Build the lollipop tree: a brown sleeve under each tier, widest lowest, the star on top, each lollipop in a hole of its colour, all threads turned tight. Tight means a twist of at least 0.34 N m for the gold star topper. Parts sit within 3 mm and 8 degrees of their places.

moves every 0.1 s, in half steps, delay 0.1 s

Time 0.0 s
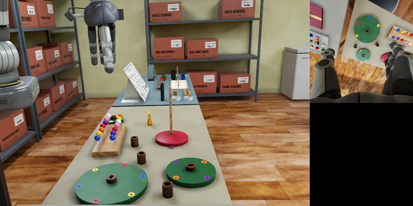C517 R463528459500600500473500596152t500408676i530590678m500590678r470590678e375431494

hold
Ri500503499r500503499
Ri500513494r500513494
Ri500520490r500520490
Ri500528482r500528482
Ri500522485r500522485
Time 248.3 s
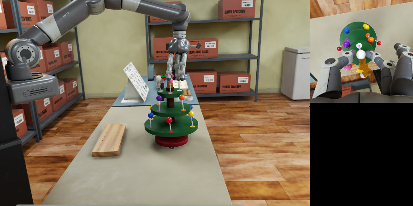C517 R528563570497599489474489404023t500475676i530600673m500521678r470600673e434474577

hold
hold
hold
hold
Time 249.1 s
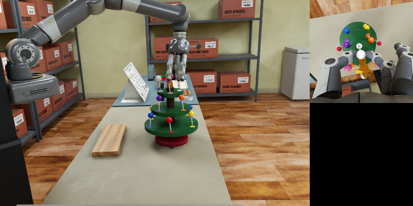C517 R529563570497599489474489404023t500475676i530600673m500521678r470600673e434474577

hold
hold
hold
R503500500501500504500m500494499
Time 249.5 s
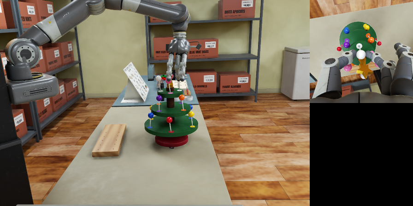C517 R529563570497599489474489404023t500475676i530600673m500521678r470600673e434474577

R507502499500500510500t500502499m500497499
R509502498500500510500t500499500m500500499
R506502501501500507500t500498500m500501499
Rt500497500m500503500
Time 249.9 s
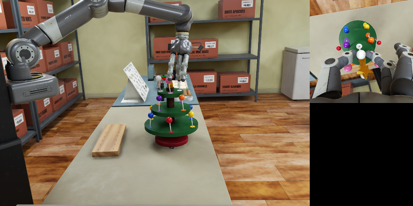C517 R530564570492599489475487404025t500474676i530600673m500522678r470600673e438478575

Rt500496500m500504500
R500490500t500491500i500509495m500510500r500509495
R501478502t500493500i500514492r500517490
R501468502i500515491r500519488
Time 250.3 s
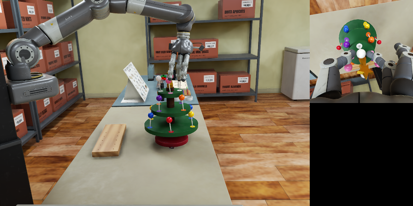C517 R530563570490599490475487404033t500470676i530601673m500526678r470601673e439479575

R496462501i500513491r500515489
R486438501503500498500t500499500i500511492r500509493
R470416503506500495500i500509493r500506495
R441420508508500494500i500506495
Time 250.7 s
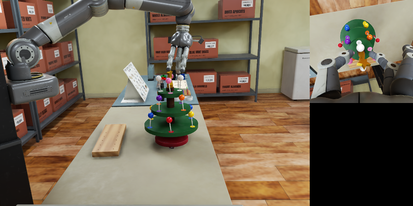C517 R529553571491599490475489404045t500465676i530618662m500533678r470621660e436474574

R419438512508500494500
R405460515507500492500r500501499
R400482514507500492500
R417492511505500496500
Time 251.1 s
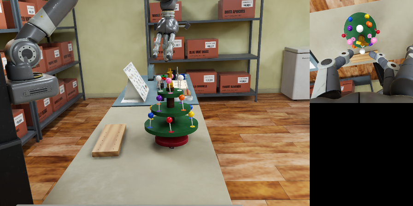C517 R513539573498600497475496403045t500465676i530624657m500533678r470624657e417454574

R448492508503500500500
R476494506501500502500
hold
R499500498
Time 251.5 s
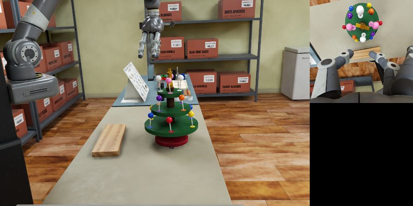C517 R500537575500600500475500403045t500465676i530624657m500533678r470624657e404445571

R502500499500500500500
hold
hold
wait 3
R504490502
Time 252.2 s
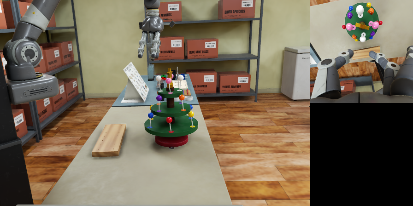C517 R500537575500600500475500403045t500465676i530624657m500533678r470624657e404445571

R512480506500498500500
R534488521498486501500
R558508539497470502500
R567534554496454505500
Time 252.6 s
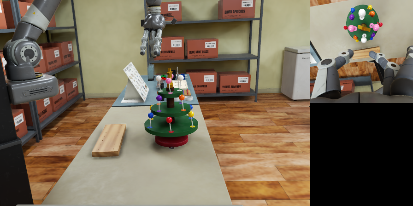C517 R503534577500600499479499402045t500465676i530624657m500533678r470624657e407447572

R563554562494442505500
R555568564492436503500
R543576565494436502500
R533582566493436501500
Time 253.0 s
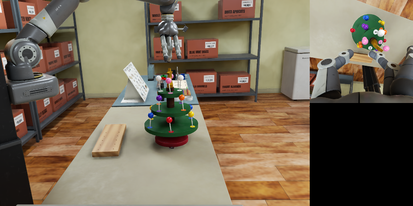C517 R517545590497600493521494402045t500465676i530624657m500533678r470624657e423462578

R525586562492436499500
R515590559493436498500
R508594552493436498500
R499598541493436498500
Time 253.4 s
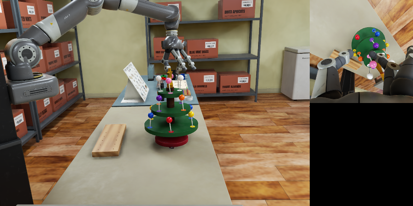C517 R523564603500599487565489424045t500465676i530624657m500533678r470624657e430475584

R493602531494436495500
R485604514494434495500
R482602496495436494500
R484590477497448492500
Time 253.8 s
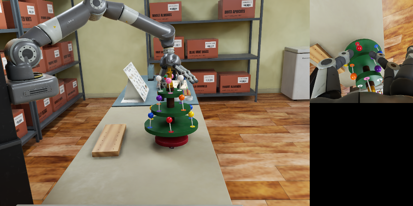C517 R522587610510598483593485466045t500465676i530624657m500533678r470624657e430481589

R486572465498464494500
R490550467498480497500
R493528478
R488512491
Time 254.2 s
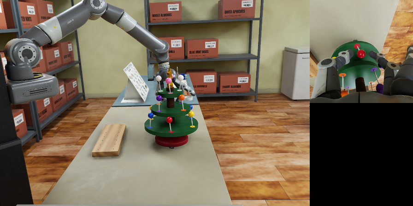C517 R520604604518597484598481494045t500465676i530624657m500533678r470624657e431480588

R482504496
R483498501
R488498501
R494500502
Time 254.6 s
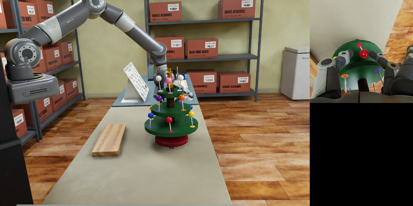C517 R516605602518597484598481495045t500465676i530624657m500533678r470624657e429478589

R499500498
R509500498
R516500498
R512500499
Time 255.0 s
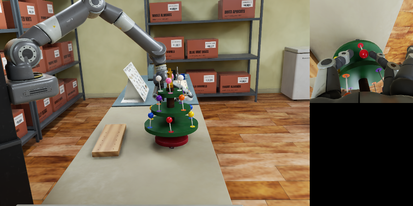C517 R516605602518597484598481495045t500465676i530624657m500533678r470624657e429478589

hold
hold
hold
R501490504
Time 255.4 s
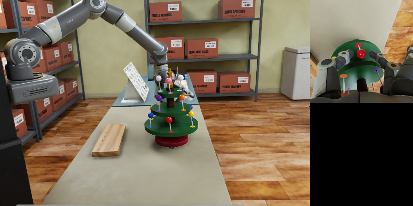C517 R518605602518597484598481495045t500465676i530624657m500533678r470624657e430479588

R501474504
R500450497503500500500
R501428489507500499500
R502410476510500500500
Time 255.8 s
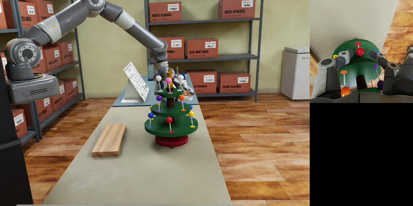C517 R518599603518597485598481494045t500465676i530624657m500533678r470624657e429476587

R501402466510500500500
R501400459512500499500
R499404453513500500500
R498418448508500501500
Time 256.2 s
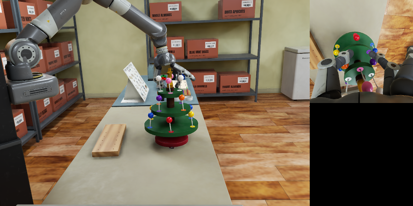C517 R518578596520598493598480493045t500465676i530624657m500533678r470624657e423461576

R499436450506500501500
R498464461
R496486472
R490498487
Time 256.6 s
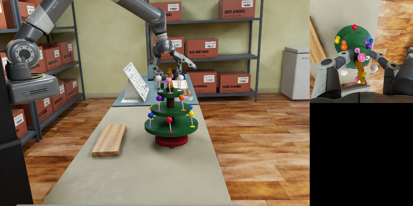C517 R518564586520598499598480492045t500465676i530624657m500533678r470624657e418452566

R486500498
R484500502
R487500500
R494500499
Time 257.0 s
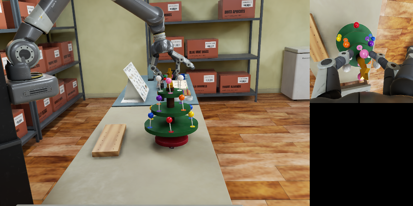C517 R515563584519598498598480492045t500465676i530624657m500533678r470624657e417450565

hold
R507502499
R514500499
R513500500
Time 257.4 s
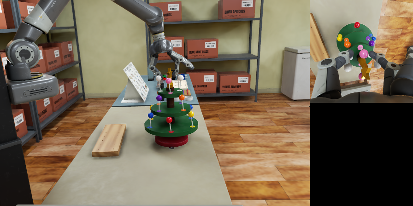C517 R515563584519598498598481492045t500465676i530624657m500533678r470624657e417450565

hold
hold
hold
R501490507
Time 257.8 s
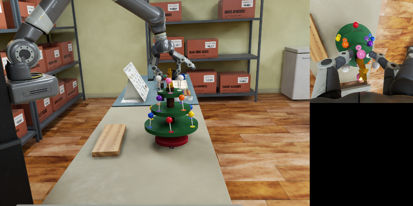C517 R517563584519598498598481492045t500465676i530624657m500533678r470624657e418451565

R500474510
R497448500
R497430480
R496432442
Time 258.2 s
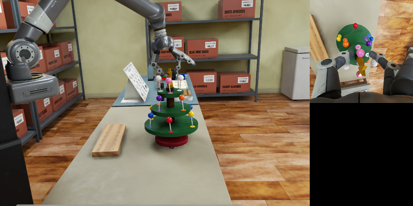C517 R517557585519598498598480492045t500465676i530624657m500533678r470624657e415449565

R496452410
R494490398
R495528402
R497560431
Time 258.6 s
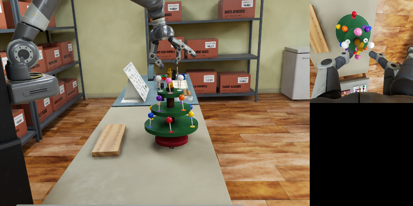C517 R515548568520598498598480492045t500465676i530624657m500533678r470624657e411443556

R499574463
R499562486
R499538496
R507516499
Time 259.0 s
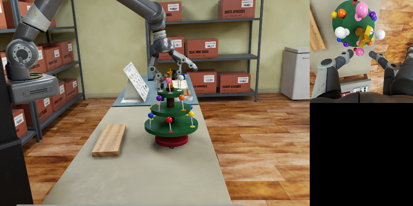C517 R515561557519598498598481492045t500465676i530624657m500533678r470624657e416446554

R514504499
R517500499
R513498500
R504500499
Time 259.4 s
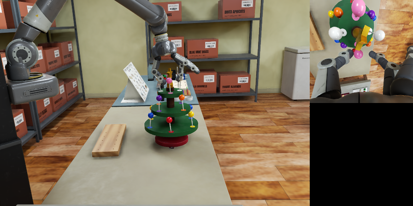C517 R518563557519598498598481492045t500465676i530624657m500533678r470624657e418448554

R500500500
R491500502
R484500502
R487498500
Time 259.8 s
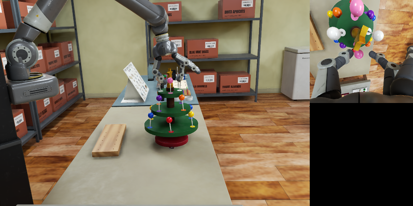C517 R518564557519598498598481492045t500465676i530624657m500533678r470624657e418448554

hold
hold
hold
R499496486
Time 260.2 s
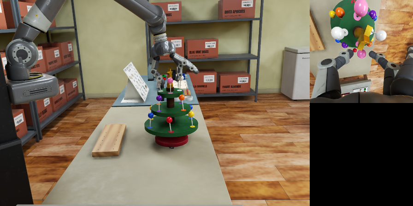C517 R516563557519598498598481492045t500465676i530624657m500533678r470624657e417447554

R500494470500504500500
R499492456498520501500
R496492450497538502500
R498496451497556502500
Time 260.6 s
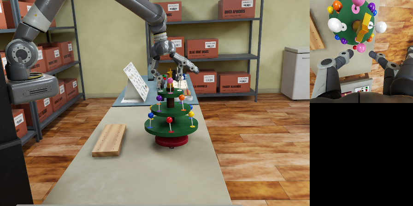C517 R516562551519598496597481486045t500465676i530624657m500533678r470624657e417446553

R498498451495566504500
R499500450495568506500
R499506450495568506500
R498510451496570505500
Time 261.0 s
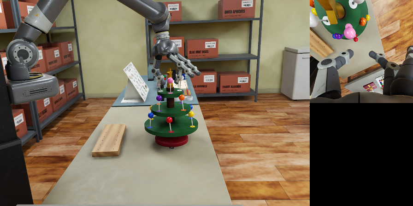C517 R515562540511598487580483443045t500465676i530624657m500533678r470624657e419449558

R496514452496568505500
R497520454498568507500
R499526456499568506500
R498534461499568506500
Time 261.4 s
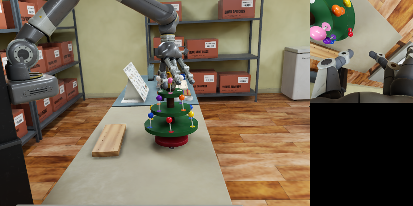C517 R514565529498598482540484410045t500465676i530624657m500533678r470624657e428457561

R497540470501568507500
R498546481502568506500
R500550490504568505500
R499552498504568505500
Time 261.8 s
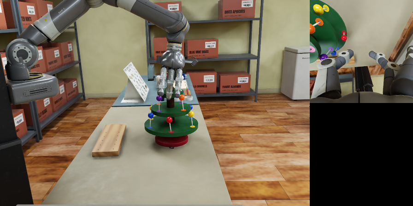C517 R514574522484598488488486402045t500465676i530624657m500533678r470624657e438468561

R499550506504568505500
R500548513505568504500
R502546519507568502500
R500544520506568501500
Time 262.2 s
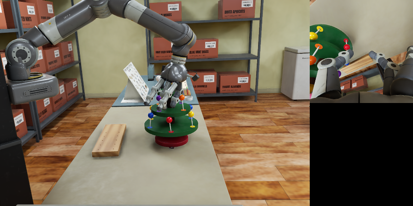C517 R513585524477597501440487421045t500465676i530624657m500533678r470624657e445479559

R500544523506570501500
R501542527506570501500
R501542527507566499500
R499540531506558498500
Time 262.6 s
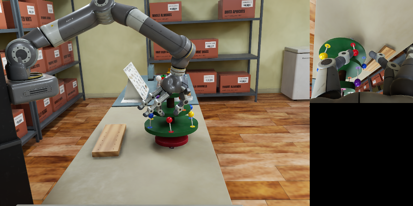C517 R514595529481597517408488464045t500465676i530624657m500533678r470624657e448486560

R500538533503546498500
R503532530502524499500
R504526525
R510514513
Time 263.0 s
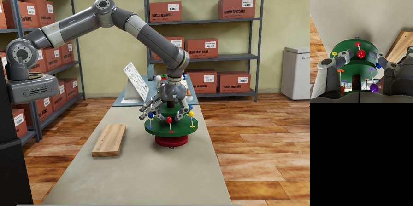C517 R514603537489596525401490497045t500465676i530624657m500533678r470624657e448489564

R515504503
R516498501
R512500499
R507500499
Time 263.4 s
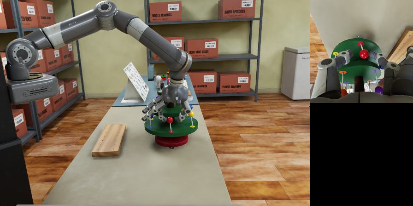C517 R517605538489596525401490496045t500465676i530624657m500533678r470624657e450491564

R500500500
R491500502
R483500501
R487498500
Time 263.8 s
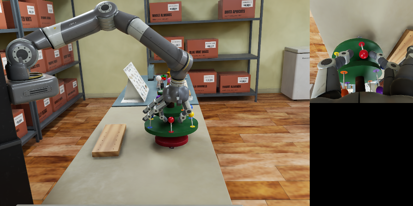C517 R517605538489596525401490496045t500465676i530624657m500533678r470624657e450492564

hold
hold
hold
R497490490
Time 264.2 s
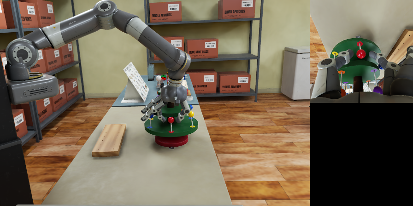C517 R516605538489596525401490496045t500465676i530624657m500533678r470624657e449490565

R496474478500498500500
R490450465498486501500
R481426456494468502500
R469406463491454502500
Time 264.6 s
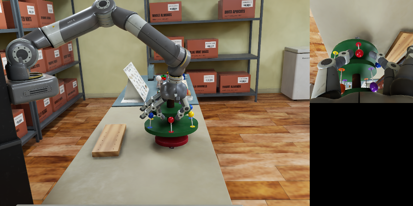C517 R514599534488596524401490492045t500465676i530624657m500533678r470624657e448487563

R458396479488446501500
R452390504488442501500
R451392528487442500500
R457400556489442499500
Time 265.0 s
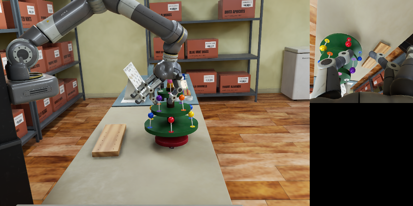C517 R506577528481598511411488455045t500465676i530624657m500533678r470624657e438471564

R466410577489440499500
R478424593488442497500
R490440609489442496500
R505466618489442496500
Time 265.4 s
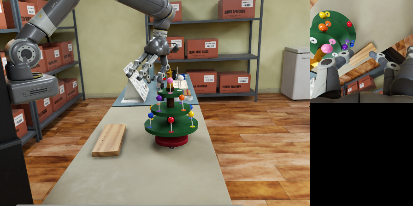C517 R498557543484599494439485423045t500465676i530624657m500533678r470624657e420456572

R518492615491444495500
R525528597494452495500
R522552571496462495500
R515552539499478496500
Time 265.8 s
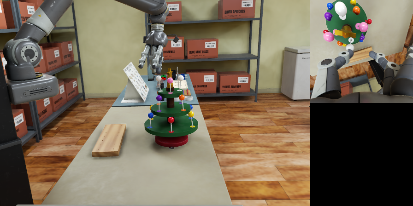C517 R502555567493598482475481405045t500465676i530624657m500533678r470624657e413455581

R504538512
R499520493
R499506483
R499500483
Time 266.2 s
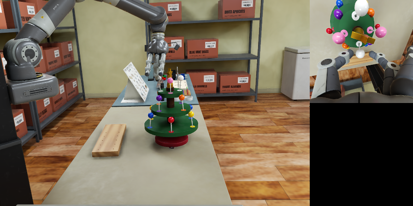C517 R503563572497598481484480403045t500465676i530624657m500533678r470624657e414459584

R499500486
hold
hold
R502498509
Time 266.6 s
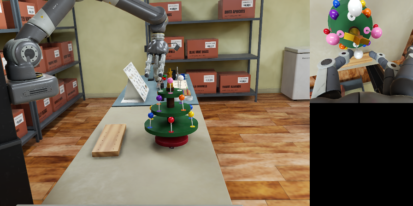C517 R503564569497598481484481403045t500465676i530624657m500533678r470624657e414458583

R502498516
R501500512
hold
hold
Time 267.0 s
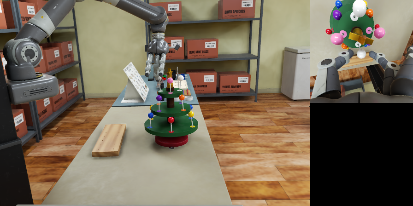C517 R504563571497598481484481403045t500465676i530624657m500533678r470624657e414458584

R498488501
R497470502
R491444505507500499500
R486422505516500498500
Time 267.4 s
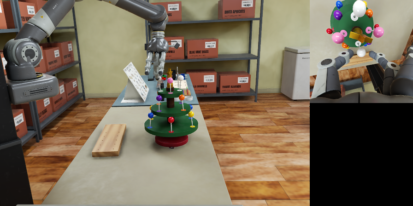C517 R503560572497598481484481403045t500465676i530624657m500533678r470624657e413457583

R482412503520500497500
R482416503520500497500
R488438504516500498500
R495464504510500500500
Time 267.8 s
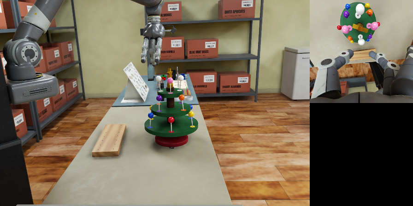C517 R500542573500600495483495402045t500465676i530624657m500533678r470624657e405447573

R500484503506500501500
hold
hold
hold
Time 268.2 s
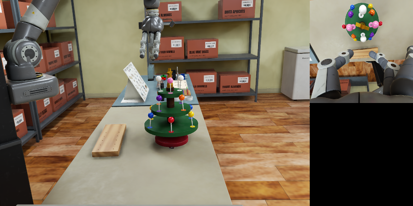C517 R499537574500600500483500401045t500465676i530624657m500533678r470624657e403444570

hold
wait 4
R507492499
R520486497
R548490493496500501500
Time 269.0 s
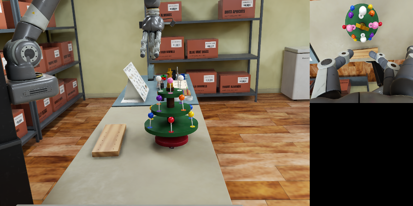C517 R501536574500600500483500401045t500465676i530624657m500533678r470624657e404445570

R574500491491500502500
R591522490490500503500
R595544489487500503500
R583568489486500501500
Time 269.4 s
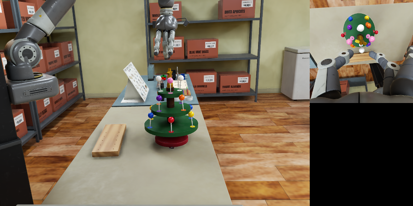C517 R517538571498600493483493402045t500465676i530624657m500533678r470624657e418455574

R564586494486500501500
R540590497487500500500
R522584498492500499500
R508560501496500498500
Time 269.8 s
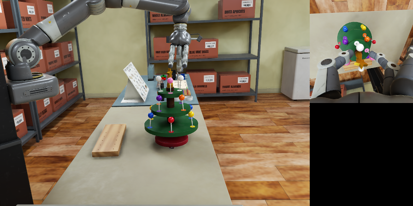C517 R530557570496598482483482403045t500465676i530624657m500533678r470624657e434474577

R502534503
R500514510
R499504516
R502500516
